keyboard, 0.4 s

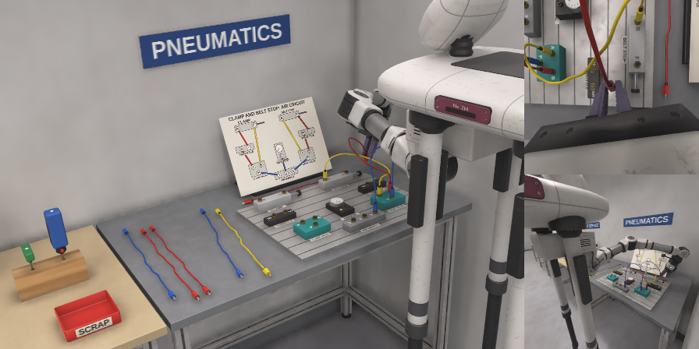R 339 771 1938, -35 88 -33, -69 0 73, 14. Base. Camera 892, -2 39 92, 100 6 0

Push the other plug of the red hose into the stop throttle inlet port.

> d10 f8 s17 k2 e2 j2 x14
